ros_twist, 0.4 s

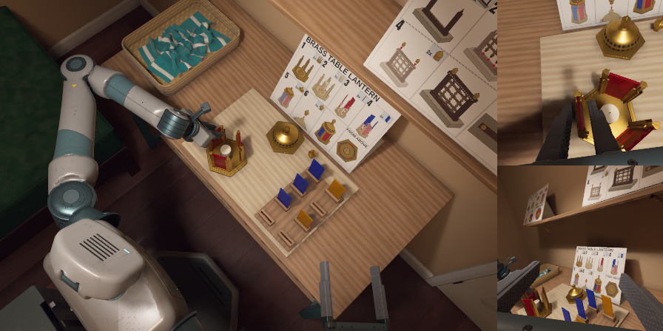R 470 -319 1198, 66 74 -7, 68 -64 -36, 128. L 534 275 940, 50 0 -86, 0 -100 0, 26. Base. Camera 212 -248 2166, 25 27 -93, 75 -67 0

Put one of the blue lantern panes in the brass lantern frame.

right_twist: {linear: {x: 0.000, y: 0.000, z: 0.000}, angular: {x: 0.00, y: 0.00, z: 0.00}}
right_gripper: {position: 0.128}
left_twist: {linear: {x: 0.051, y: -0.111, z: 0.058}, angular: {x: -0.08, y: -0.08, z: -0.46}}
left_gripper: {position: 0.026}
cmd_vel: {linear: {x: 0.000, y: 0.000}, angular: {z: 0.000}}
